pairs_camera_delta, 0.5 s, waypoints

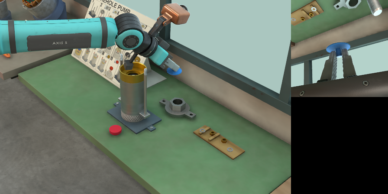R 89 -100 1421, 63 39 67, -47 -50 73, 13. Camera 1779, 0 -82 -57

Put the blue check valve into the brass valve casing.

position x=-110 y=-45 z=+30 rotation rx=+0.3 ry=-20.0 rz=-13.2 grip=-4
